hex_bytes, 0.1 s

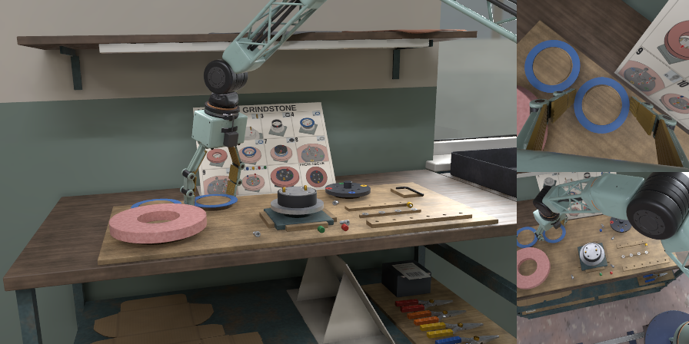R -140 343 1289, -17 97 19, 74 0 67, 132. Base. Camera 381, -1 21 98, 100 3 0

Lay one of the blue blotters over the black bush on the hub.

82980076A800800800438800800800
